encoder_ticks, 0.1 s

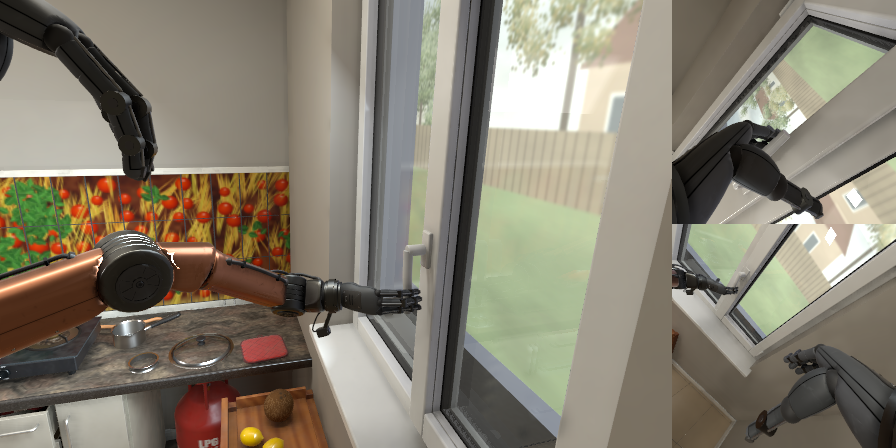R joints -45 8 9 78 -42 86 47, 360 -20 1772, 0 1 -100, 100 0 0, 81, tips 13 -10 103, 18 89 104, 3 90 105, -11 90 102. L joints 13 64 -28 52 -55 -60 -30, 770 351 1461, 97 24 -4, -25 95 -18, 81, tips 13 10 103, 19 -90 104, 3 -90 105, -10 -88 103. Torso joints 518. Camera 465 -294 1800, 25 93 -26, 97 -26 2
1535,2137,2147,2930,1575,3023,2578,81,13,-10,103,18,89,104,3,90,105,-11,90,102,2196,2774,1730,2641,1427,1369,1701,81,13,10,103,19,-90,104,3,-90,105,-10,-88,103,518

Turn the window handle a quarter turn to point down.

1535,2137,2147,2930,1575,3023,2578,81,13,-10,103,18,89,104,3,90,105,-11,90,102,2213,2784,1698,2592,1410,1409,1693,73,13,10,103,18,-63,109,3,-89,105,-10,-87,103,518
